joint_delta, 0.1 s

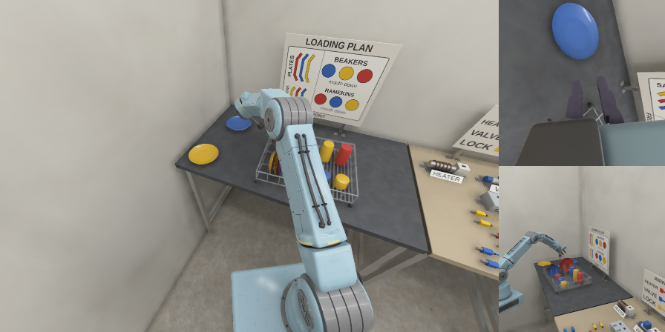R joints -5 53 9 66 -45 24 -23, 834 103 153, 69 -1 -72, 60 -55 58, 21. Torso joints 542. Base. Camera 19 175 679, 67 -8 -73, -11 -99 0

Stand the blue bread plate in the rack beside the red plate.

R464534458470462466496500 B500500500
